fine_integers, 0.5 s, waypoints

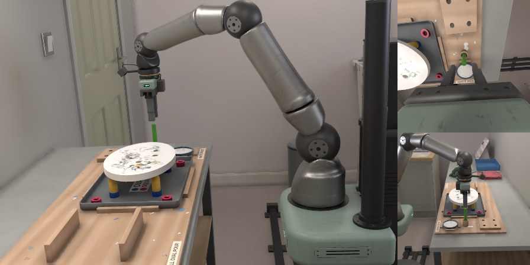R 524 -231 967, 0 0 -100, 0 -100 0, 40. Base. Camera 226 1272 1317, 10 -96 -26, -99 -8 -7
52382,-23054,96667,-31400,74,8,3984,0,0,0

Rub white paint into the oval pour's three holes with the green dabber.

52308,-23101,94195,-31414,77,16,3984,0,3,0
